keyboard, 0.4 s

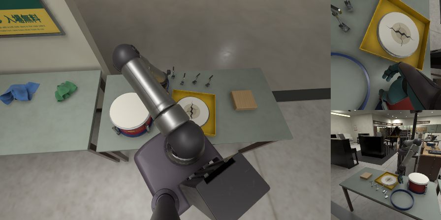R -40 914 570, -52 82 25, 73 58 -37, 30, tips 15 25 124, 24 70 125, 6 69 125, -10 40 66, -21 39 59. Base. Head -33 63. Camera 1020, 0 90 45, 100 0 0

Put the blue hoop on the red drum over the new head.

> d12 f35 w34 k8 e21 l8 z2
